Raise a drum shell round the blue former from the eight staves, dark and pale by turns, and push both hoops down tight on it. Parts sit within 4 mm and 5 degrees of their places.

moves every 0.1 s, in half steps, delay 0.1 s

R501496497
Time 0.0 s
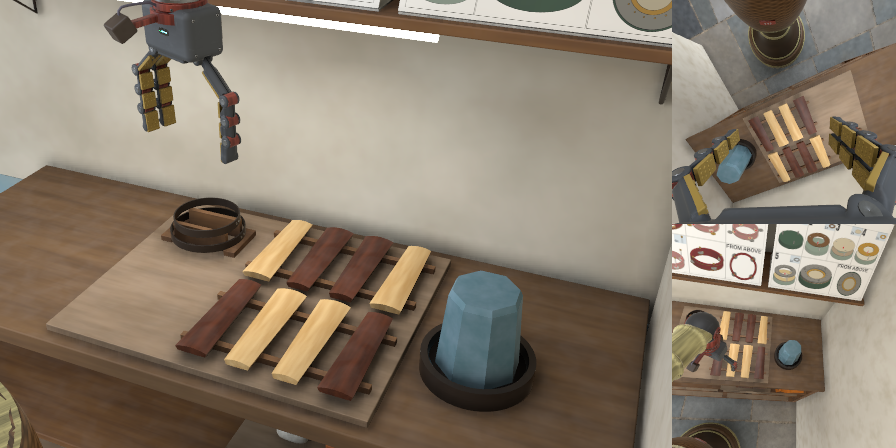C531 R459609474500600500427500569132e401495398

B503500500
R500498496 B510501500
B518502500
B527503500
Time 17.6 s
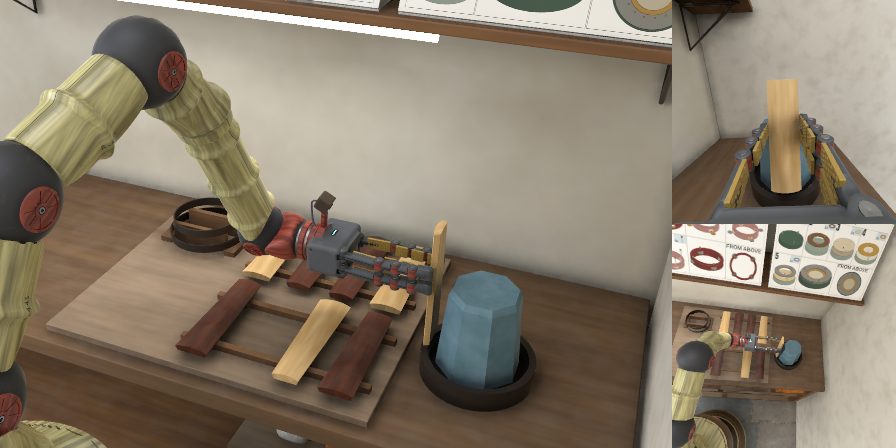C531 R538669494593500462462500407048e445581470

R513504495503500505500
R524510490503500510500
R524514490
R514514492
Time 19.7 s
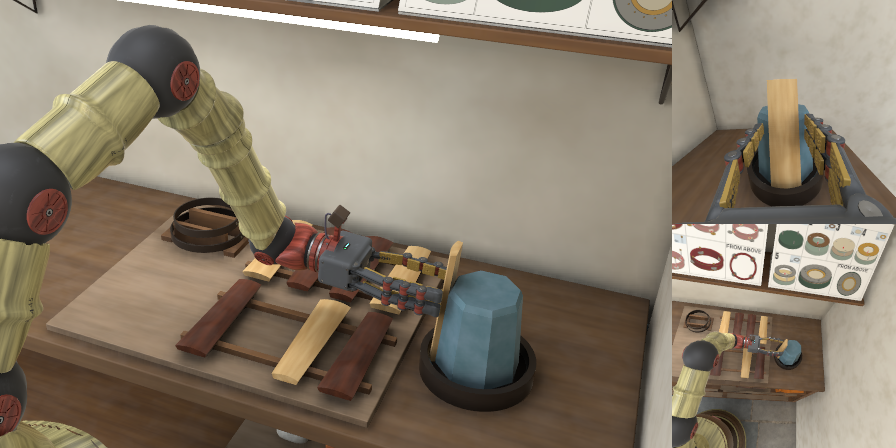C531 R543677493592505462462499407066e449584471

R456492512500496504500
R455488506498492513500
R465480493495484526500
R478476478495478538500
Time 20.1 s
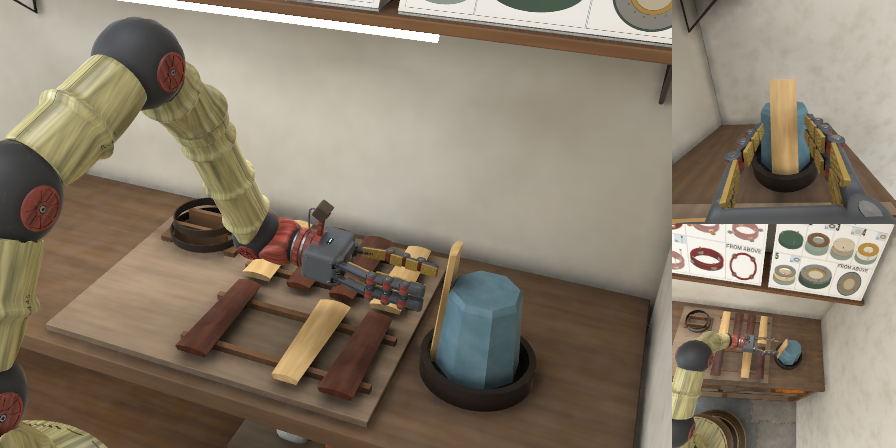C531 R535676495593509465465497406066e443580470

R489470469496474544500
R496470465496472544500
R503470466497470541500
R506472466498466540500
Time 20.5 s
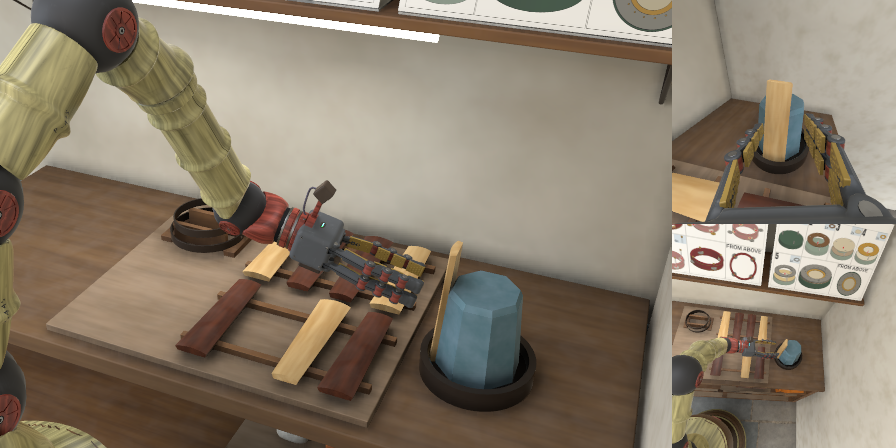C531 R532671490592534481485486402066e435562451

R510468466501464537500
R510468466503464533500
R512470470506462529500
R514470473508460525500
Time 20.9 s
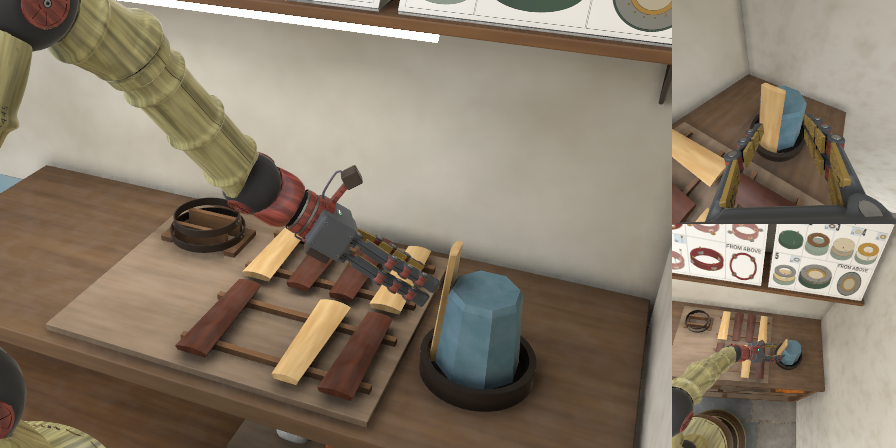C531 R534665483582557503514486402066e428549428

R516472476509460520500
R514474480509462515500
R513478483510464513500
R512480486510466508500
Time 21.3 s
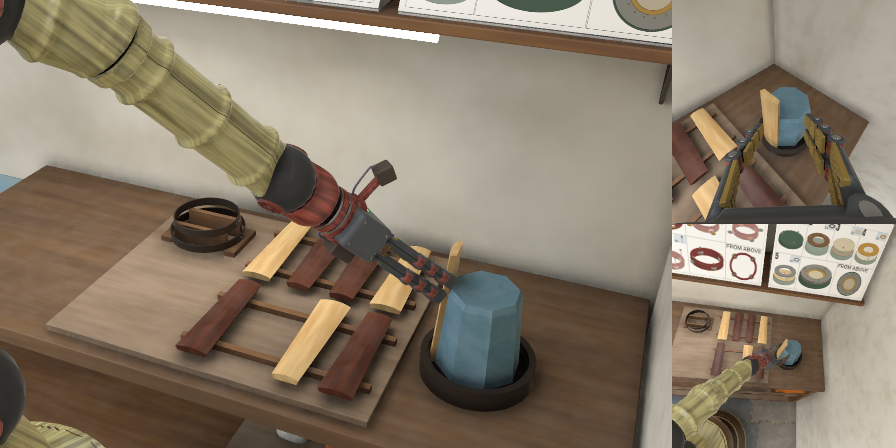C531 R537660479568567529543495410066e423545414

R509484488510468506500
R509484492509466504500e499544487
R516484495512460500500
R521484499514452496500
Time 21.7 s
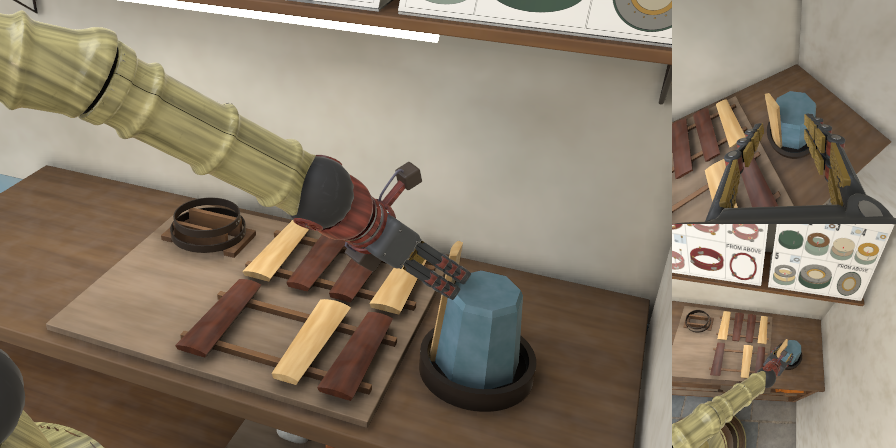C531 R539656476555568549563504423066e418556408

R521486504515450494500
R518490510515452494500
R515500517511460496500
R509506520510470497500
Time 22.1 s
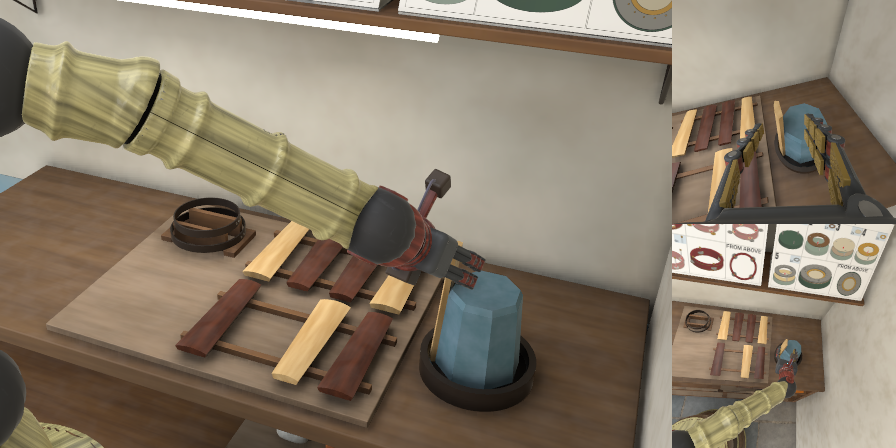C531 R543654477536561571586507450066e428563407

R504504514506484499500
R498500504502494499500
hold
hold
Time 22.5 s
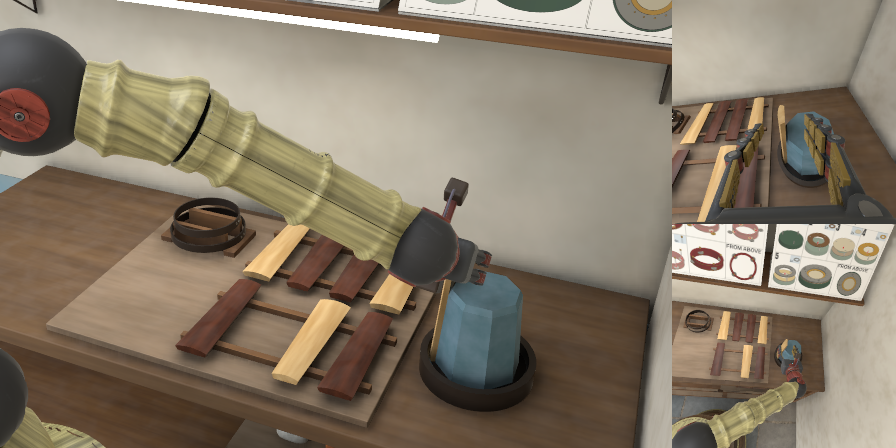C531 R545656480526557578592508463066e436566408

hold
hold
R499498503
R498496504
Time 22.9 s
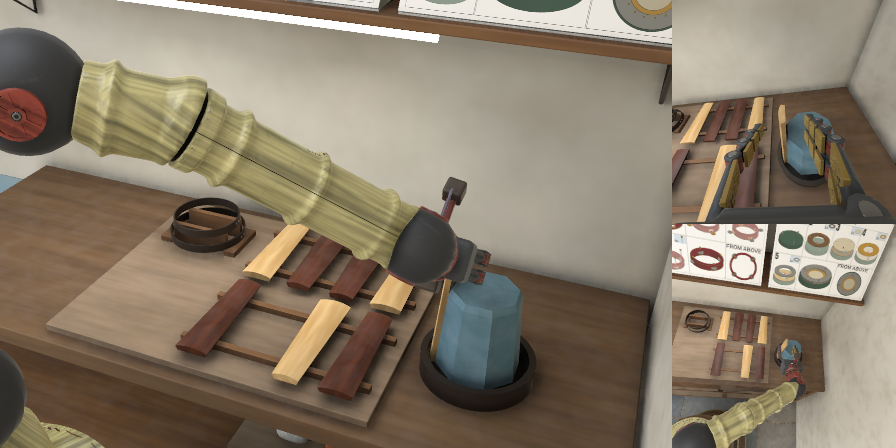C531 R545656480526557578592508463066e436566408

hold
R496496500
hold
hold
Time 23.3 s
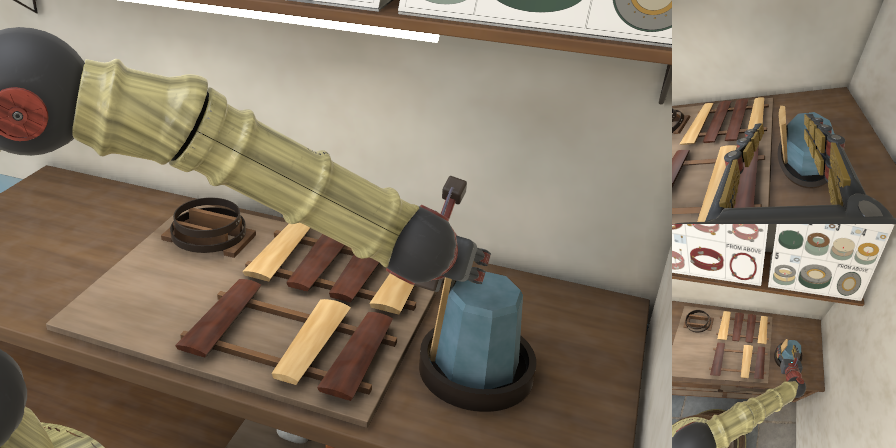C531 R545655480526557577592508463066e436566408

R502508515500500500460
R506520534502500499460
R507528543502500499460
R507524540
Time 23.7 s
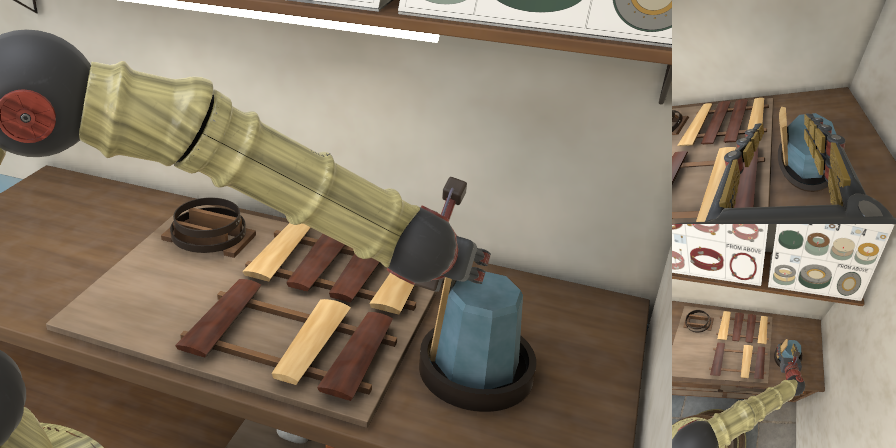C531 R546658484526557578592508463066e438567410

R503512524500500500460
R498500508500500500460
R496494498500502500460
R496496498502502499464
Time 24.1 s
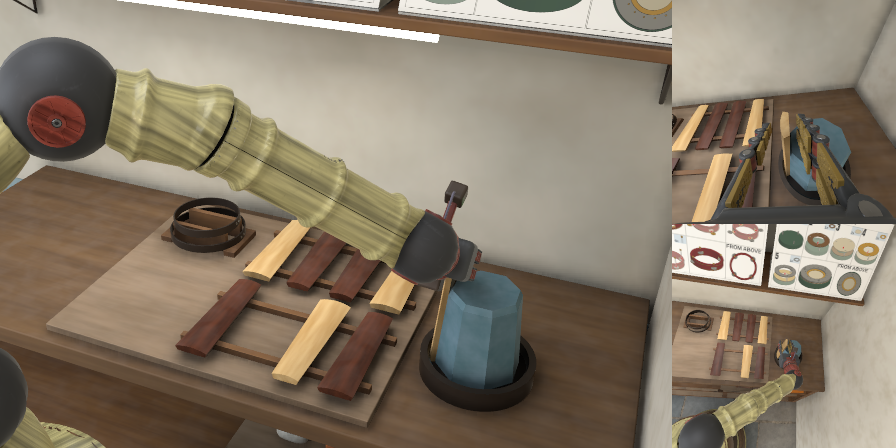C531 R547662489526557578593508463036e441569412

hold
hold
hold
hold
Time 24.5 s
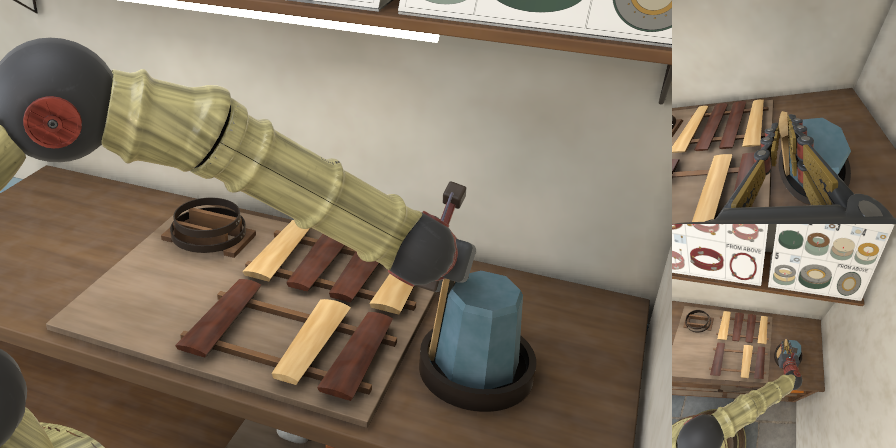C531 R547662489527557578592508462012e441569412

hold
hold
hold
R497494499
R496492498
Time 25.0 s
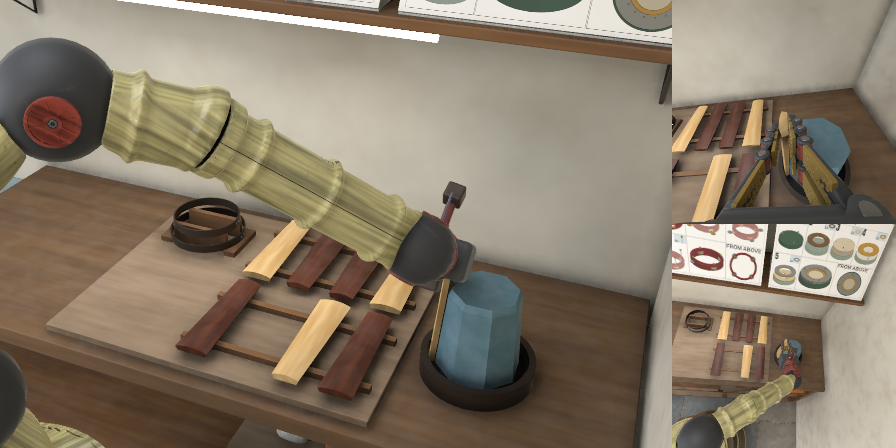C531 R547662489527557578592508462011e441569412

hold
hold
hold
R499488498
R499478498
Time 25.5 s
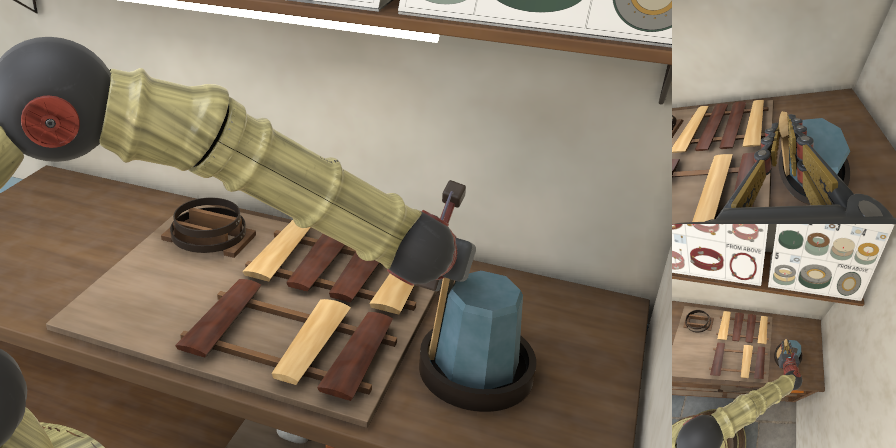C531 R547661489527557578592508462011e440569411

R497468499
R496464500
R489468513500510500500
R486472524500522500500
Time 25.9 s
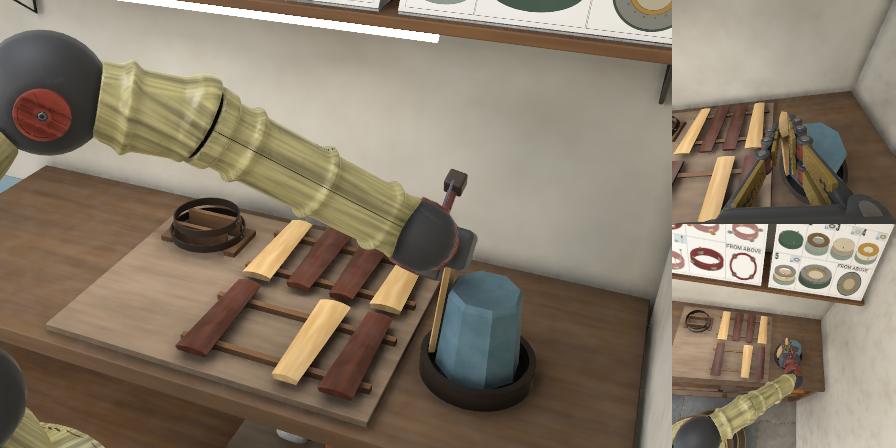C531 R547656489527557578592508462011e439567411

R492478533498538501500
R504478535498550501500
R517482532500556500500
R524484528500558500500
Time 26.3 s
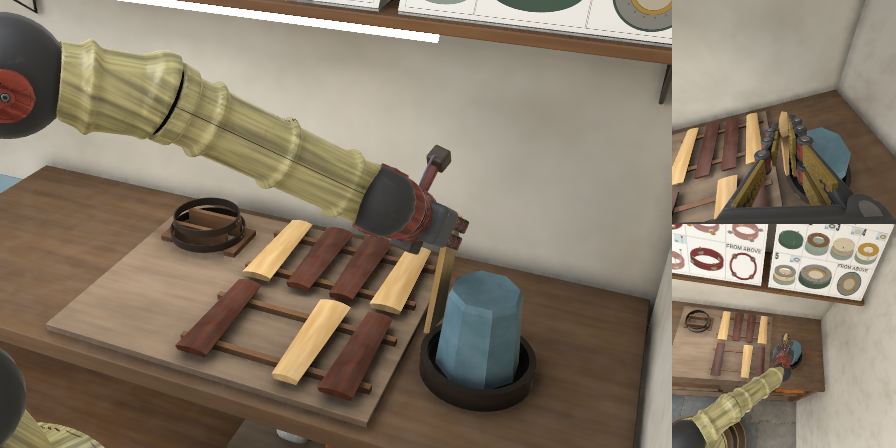C531 R546652495545557569580508441011e429563412

R528486523500558500500
R529486522500560500500
R533490520500560500500
R536492518499560498500
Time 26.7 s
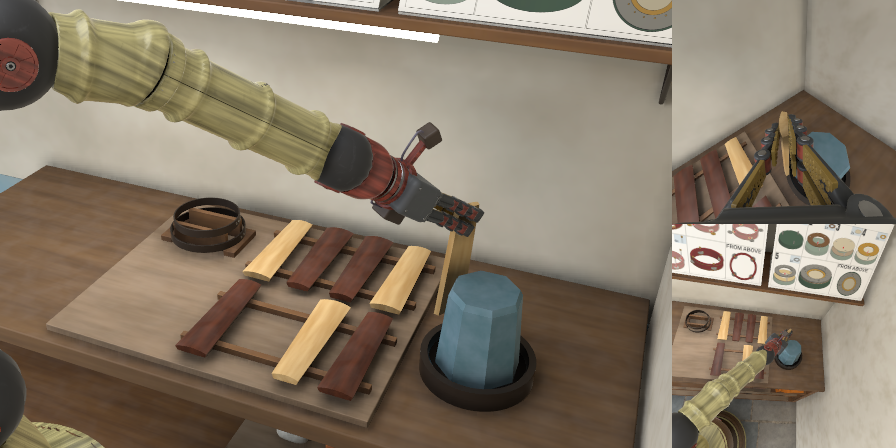C531 R552649501569558545549508413011e429558418

R540496513499560498500
R540496509500562500500
R541498506500562500500
R541502503500562500500
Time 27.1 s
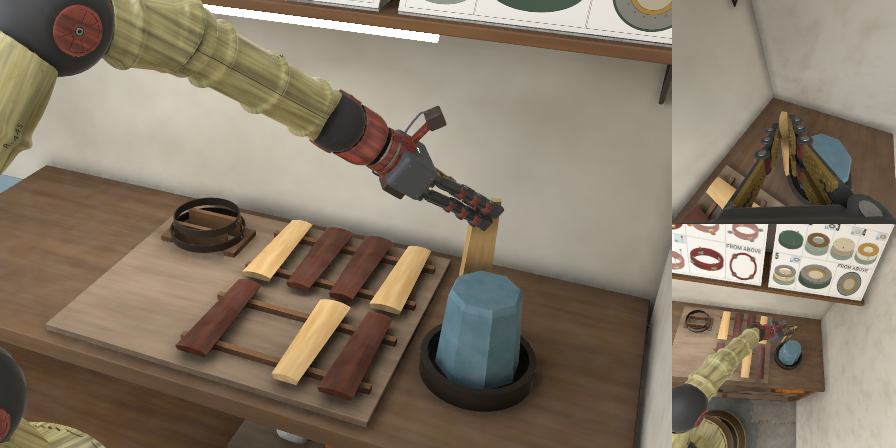C531 R560649504581558511509507401011e437557433

R544504500499562498500
R545504497497562499500
R544508492499562498500
R543510486499562498500
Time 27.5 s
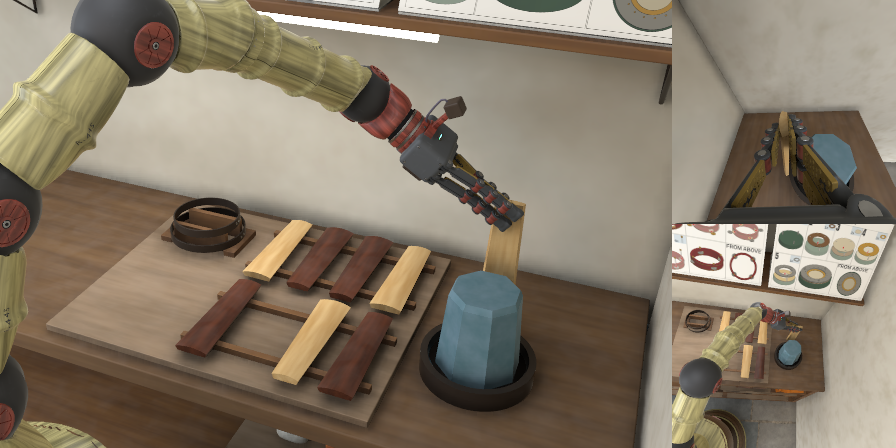C531 R569649504577558475465506407011e450567450

R540512477499562498500
R537512471499560498500
R526514466499558498500
R514514464499554498500
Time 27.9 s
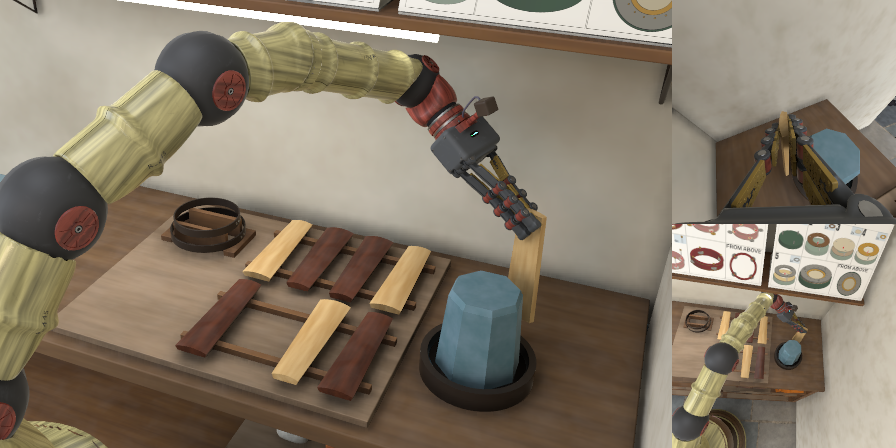C531 R577652501559558444428506431011e466586465

R493512465499546498500
R479506468499534498500
R479500480499520498500
R489496490
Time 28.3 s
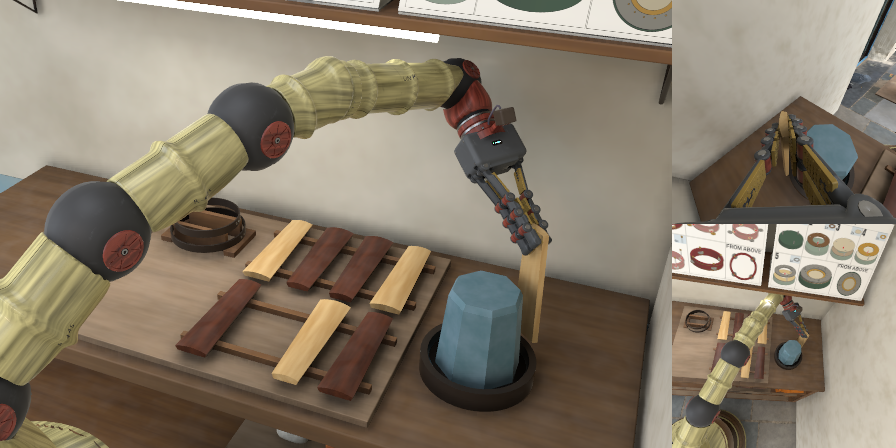C531 R577655495538558427410506458011e476601471

hold
hold
hold
hold
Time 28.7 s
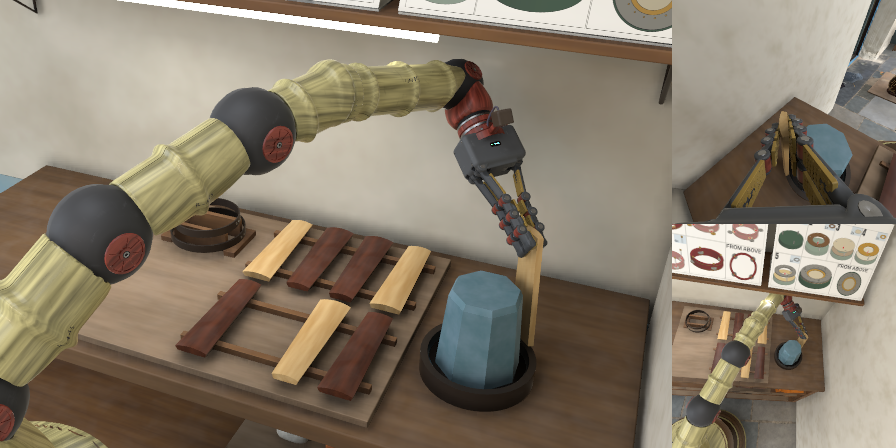C531 R576655494535557426408506461011e477603471

R500496496
R499496494
hold
hold
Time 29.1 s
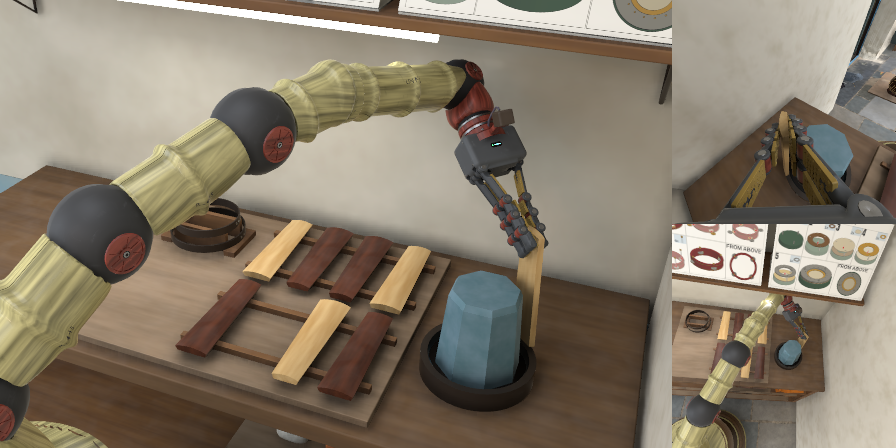C531 R576655494535557426408506461011e477603471

hold
R489500493500502500500
R479504489500504500500
R477508488
R483510491
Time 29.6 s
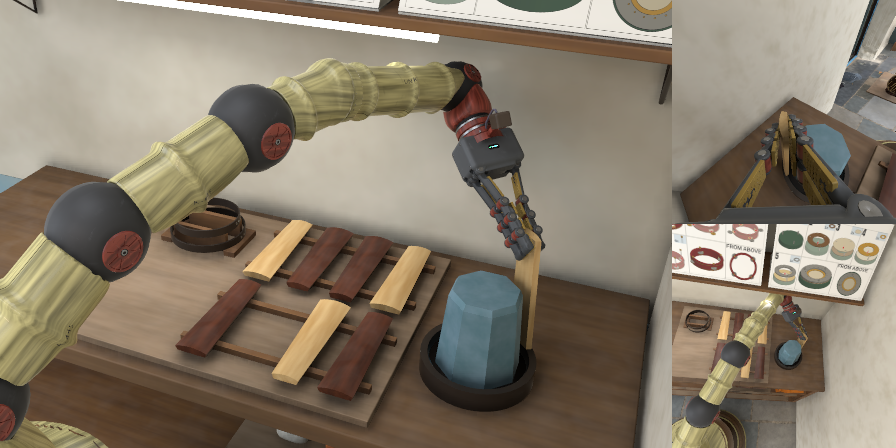C531 R575656493534557426408506462011e476601471

R491516496
R496518498
R499518498
R499512498
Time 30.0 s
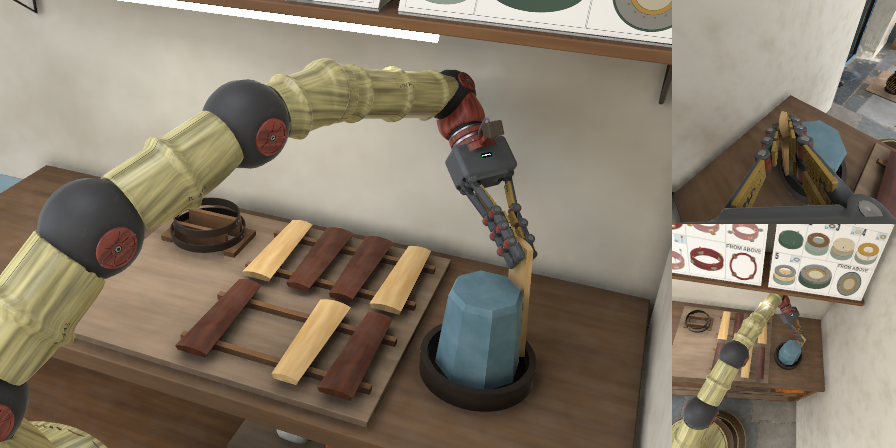C531 R573660492534557425408506462011e475600470

R498504497
hold
hold
R498498497500500500540
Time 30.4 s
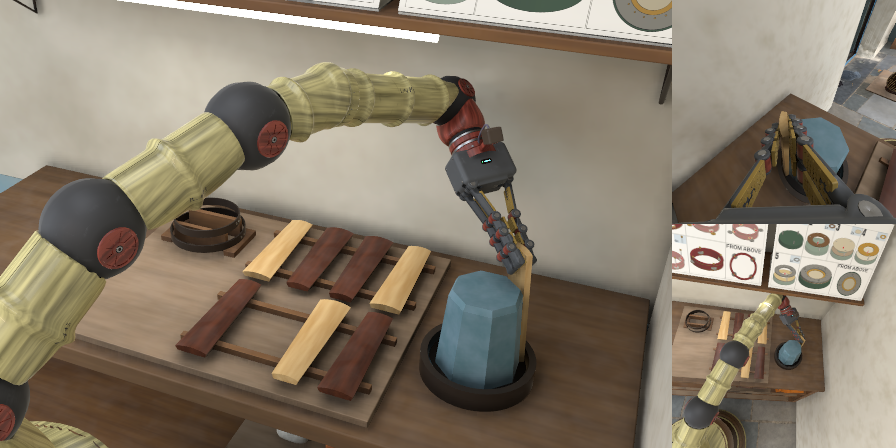C531 R573662492534557426408506462011e475601470

R499498498500500500540
R499498498500500500540
R499498498500500500540
R498498497500500500540
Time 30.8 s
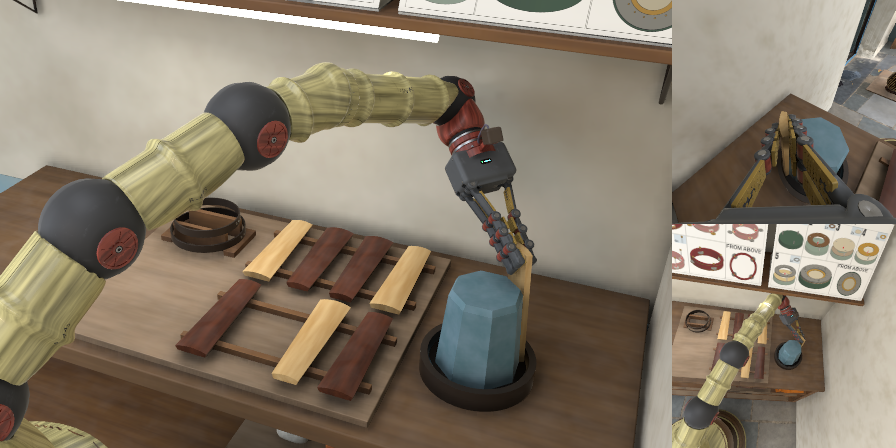C531 R573662492534557426408506462011e475601470

R498496497500500500540
R498496497500500500540
R498496497500500500539
hold
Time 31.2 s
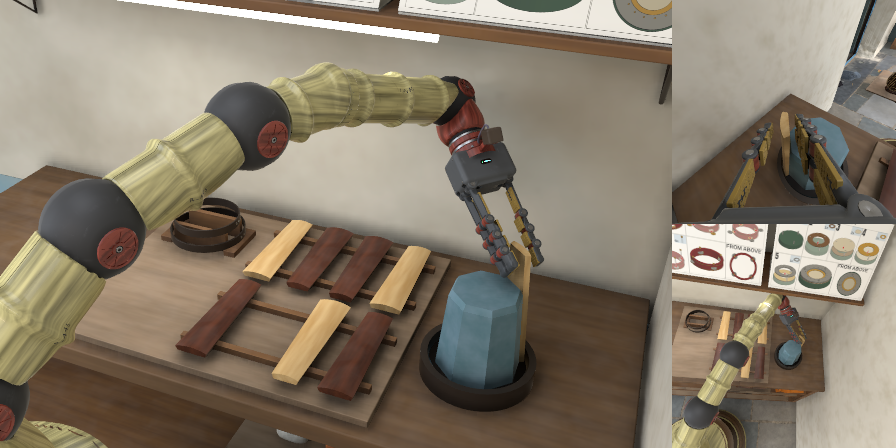C531 R573662492534557425408506462040e475601470

hold
hold
hold
R494490506
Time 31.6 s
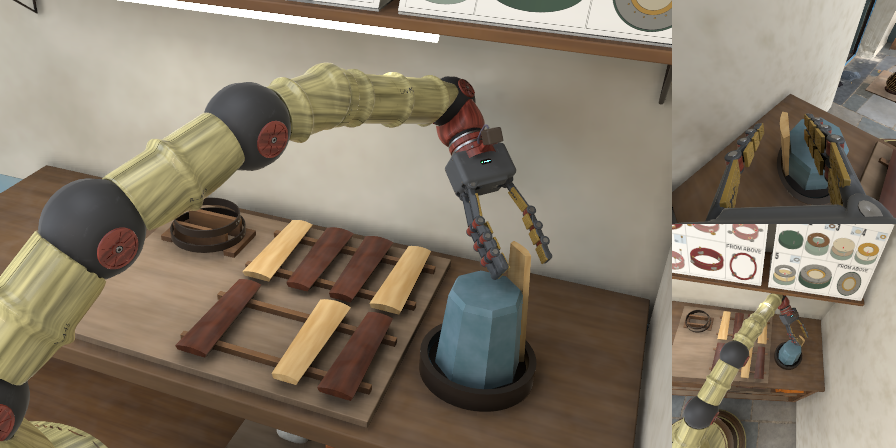C531 R573662492534557425408506462065e475601470

R489480521
R483470534
R479468536
R476478535504502500500
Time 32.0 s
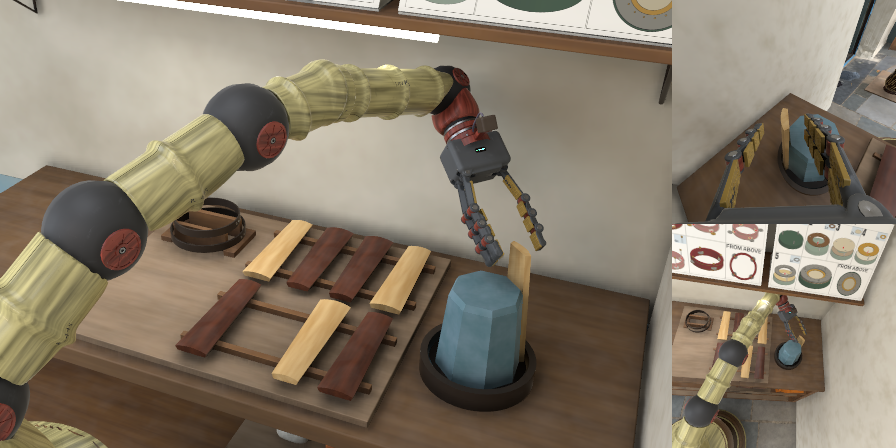C531 R570658497534557425408506462065e474602473

R471498538514506501500
R458524539524514502500
R438550537532520502500
R420568526533524504500
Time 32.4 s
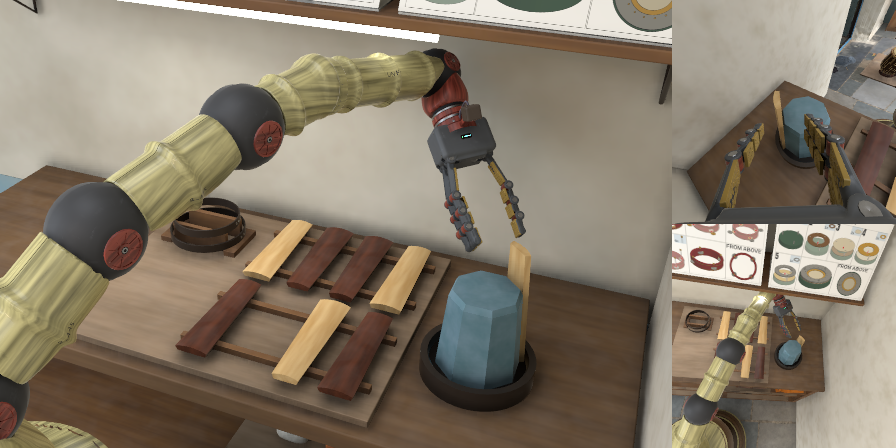C531 R563660506529566431405510470065e473603476

R409570512531528505500
R406570495527532507500
R404570483523534507500
R404568471520534509500
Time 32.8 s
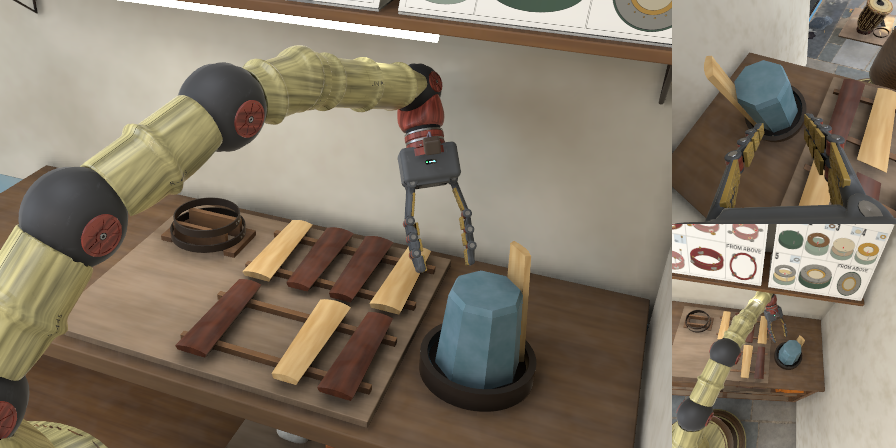C531 R545675508514579441401511491065e468595472

R404566464518536510500
R411560455513538511500
R419554453511538510500
R435544457508536509500
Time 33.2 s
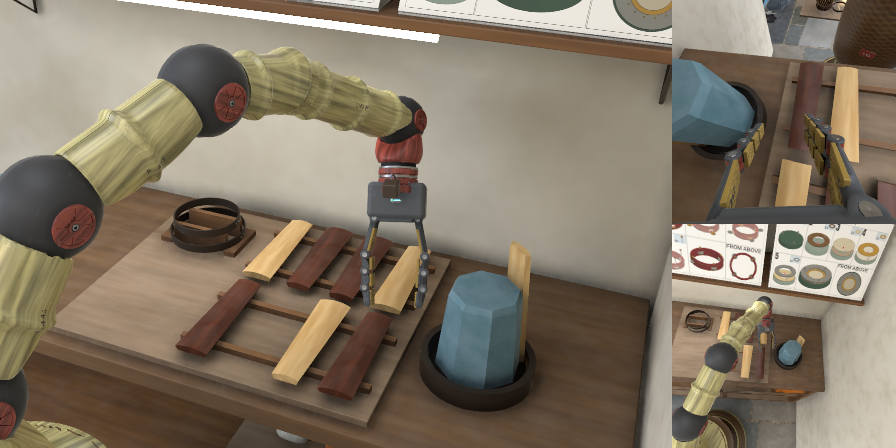C531 R526689501496586448402506517065e463588466

R455534466505532509500
R473522479504524507500
R488510488
R497498495501504502500
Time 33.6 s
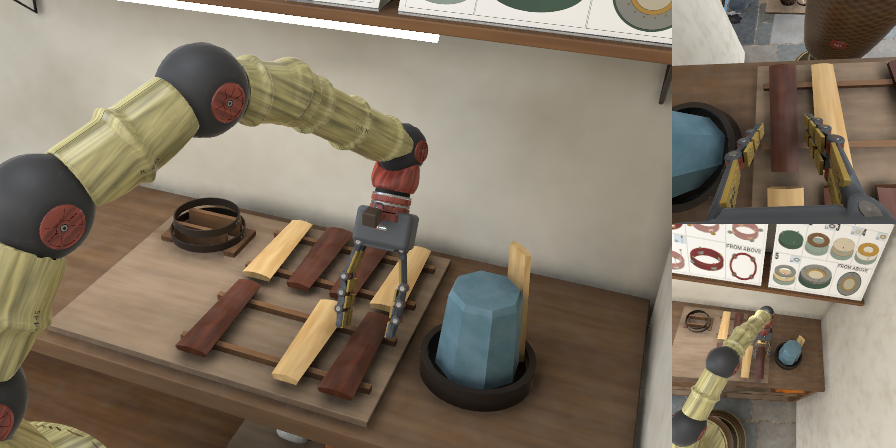C531 R517696496482587454407500537065e464586461

hold
hold
R499510494
R500524493
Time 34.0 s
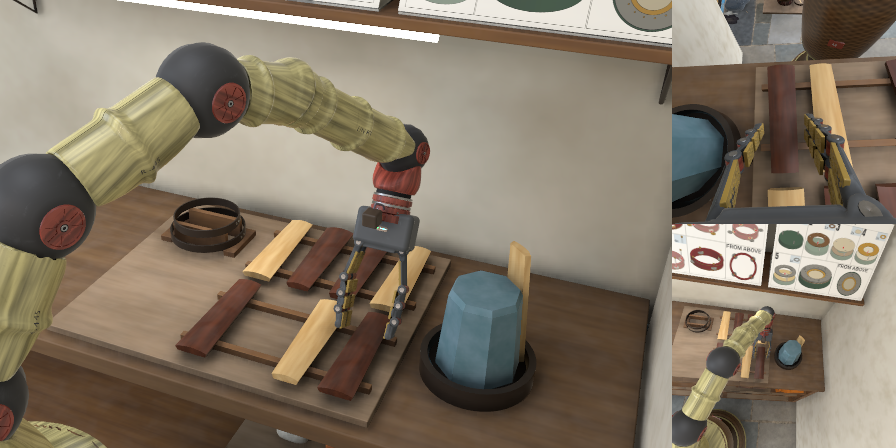C531 R517696495482587454407500537065e464586461

R500528493
R502520496
R501508497502502499500
R498500497
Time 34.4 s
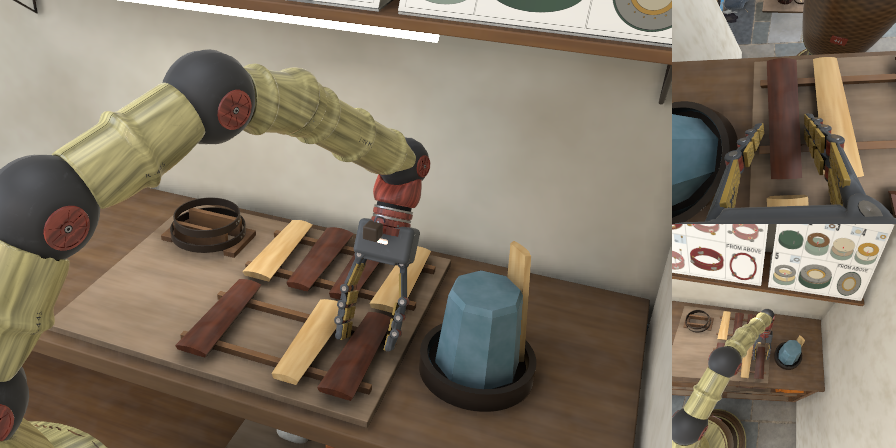C531 R518702495481587454407500537065e465588462

Re501520502
hold
hold
R499498498501500502470
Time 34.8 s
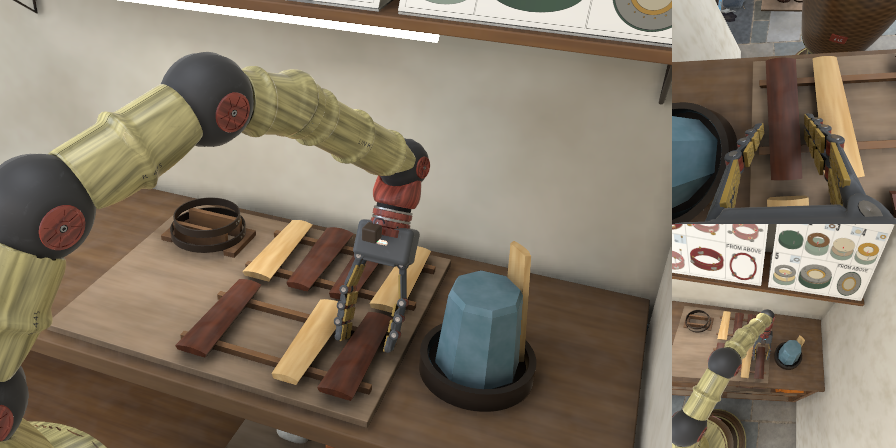C531 R517702495481587454408500538065e465588461

R499498498
R501496497500500500500
R499496498
hold
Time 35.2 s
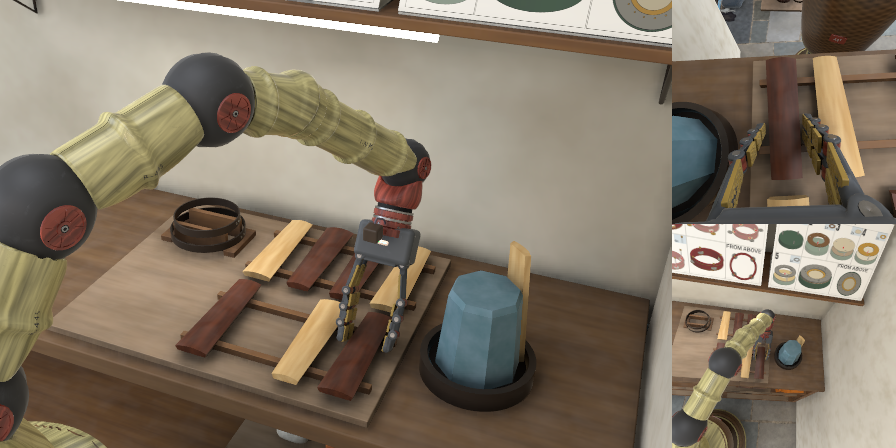C531 R518702495481587455408500538056e465589461

hold
hold
hold
R501494497
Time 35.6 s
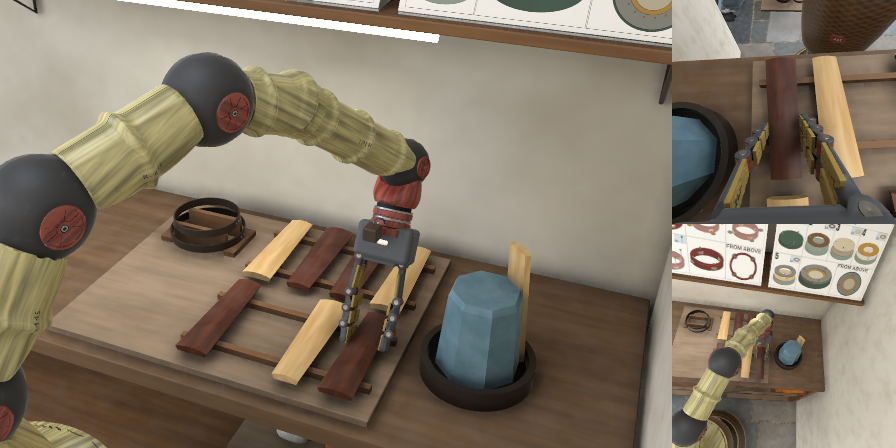C531 R517702495481587454408500538048e465589461

R501482497
R500466496502498499500
R501452495508496498500
R503442489518494494500
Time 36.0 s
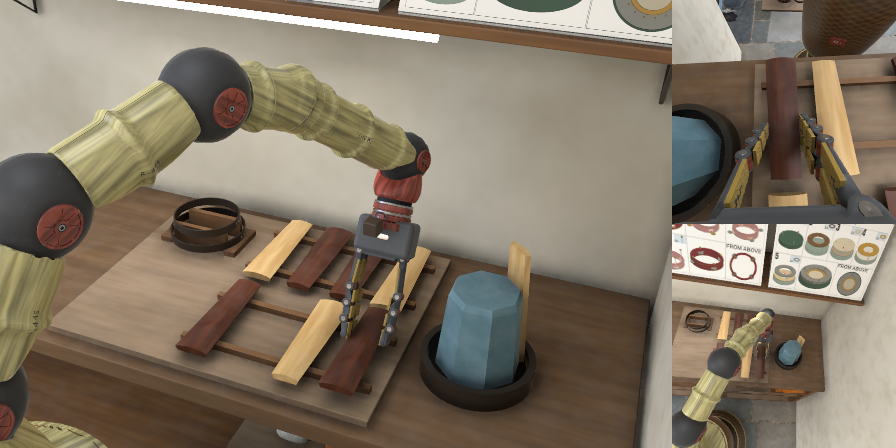C531 R518698494482588455407500537048e464587460

R508434482530492492500
R514428473538490489500
R520428467544490488500
R524434462547490489500
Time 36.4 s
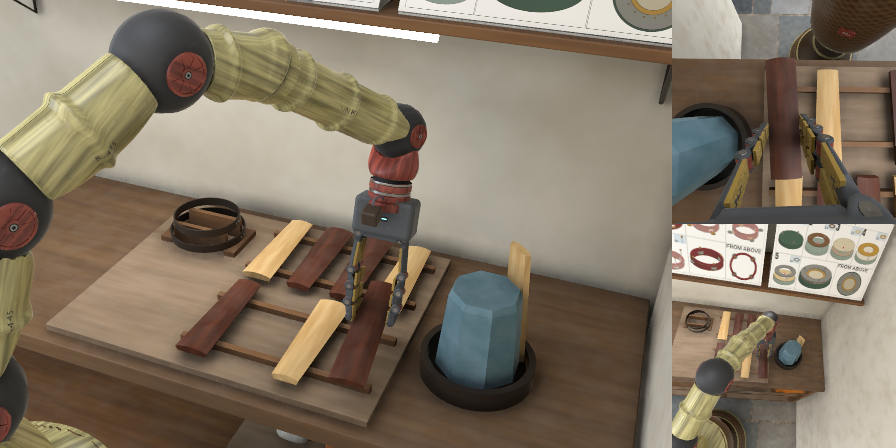C531 R520685491491596475405499531048e456572448

R527442459548492488500
R530448457548494488500
R534454455548498488500
R535458454547500489500
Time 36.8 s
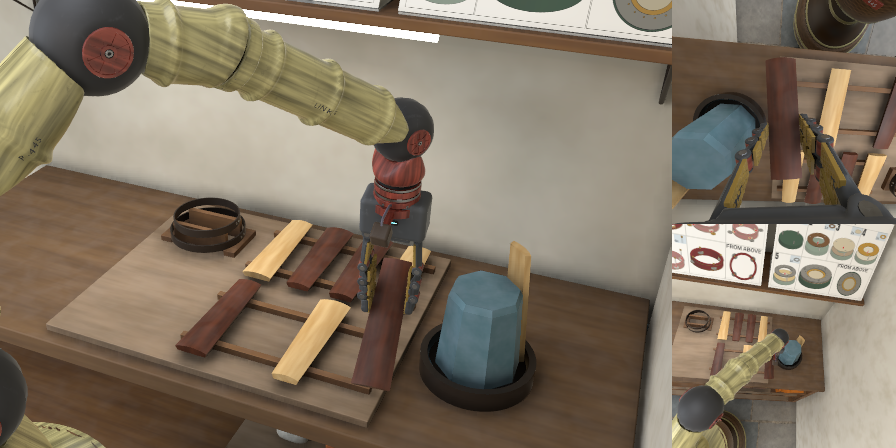C531 R525674482500599510403498525048e445560428

R537462453547502489500
R539468451547504489500
R541474452546506487500
R544478453545506485500
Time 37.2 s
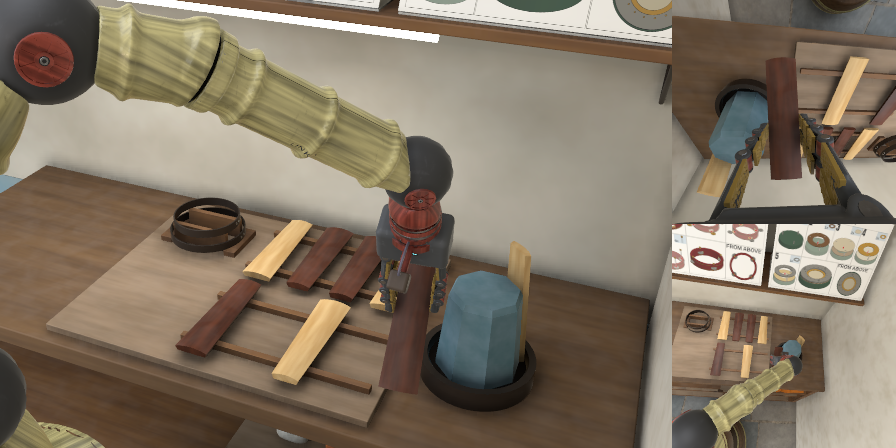C531 R534667472509590543404497526048e439556414

R547484454546508484500
R551490456546512484500
R551498465545512482500
R547504477541512483500
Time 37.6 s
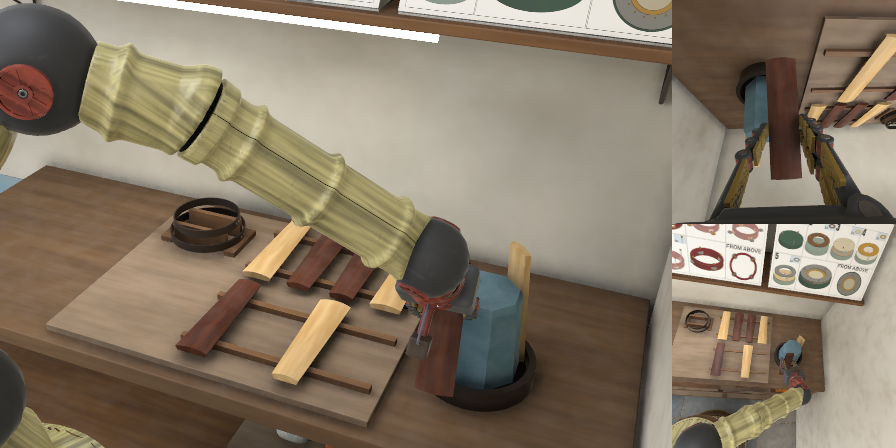C531 R544664463522570569405498532048e440560406

R537510496533510485500
R526512512523506488500
R513506513514504492500
hold
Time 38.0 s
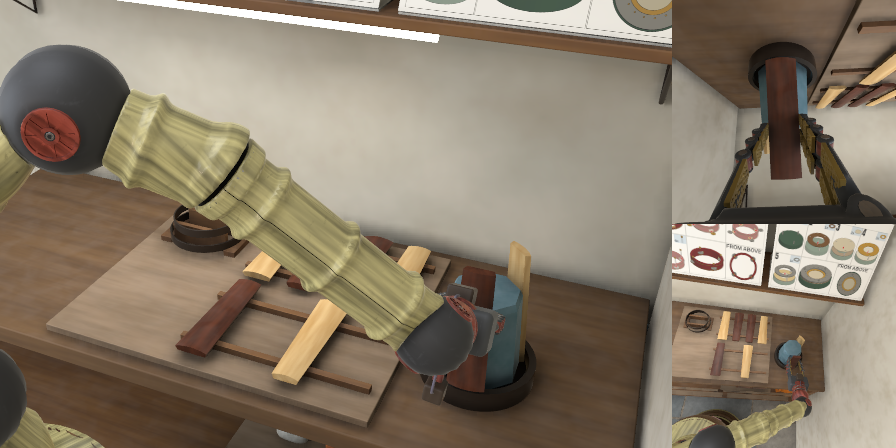C531 R552667462532551580407500537048e446567403

hold
hold
hold
hold
